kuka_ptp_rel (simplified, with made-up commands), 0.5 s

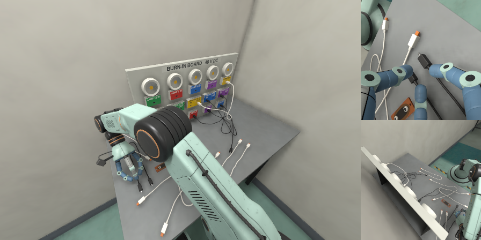R joints -22 36 69 6 107 15, 382 198 848, -71 -10 -70, 69 10 -72, 27, tips 0 -21 146, 19 11 147, -19 10 146. Torso joints 87. Base. Head -31 39. Camera 74 165 1344, 66 -41 -63, -52 -85 0

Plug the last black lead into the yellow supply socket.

PTP_REL {A1 -0.06, A2 -1.23, A3 7.13, A4 2.23, A5 -3.37, A6 1.67}
